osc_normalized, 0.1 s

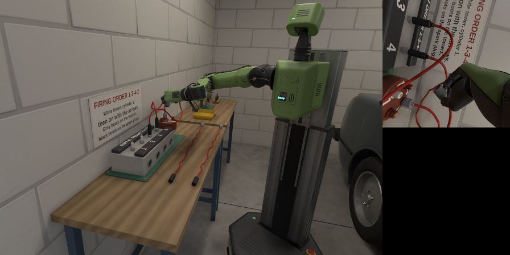R 355 -554 245, -35 -86 -37, 91 -41 9, 6, tips 14 37 123, 24 62 125, 7 54 126, -10 43 56. Base. Camera 1111 447 516, -65 -69 -32, -74 68 3

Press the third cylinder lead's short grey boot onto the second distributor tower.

[-0.056, -0.048, -0.104, 0.008, 0.038, -0.039, 1.00, 0.000, 0.000, 0.000, 0.000, 0.000, 0.000, 0.000, 0.000, 0.000, 0.000, 0.000, 0.000, 0.000, 0.000, 0.000]
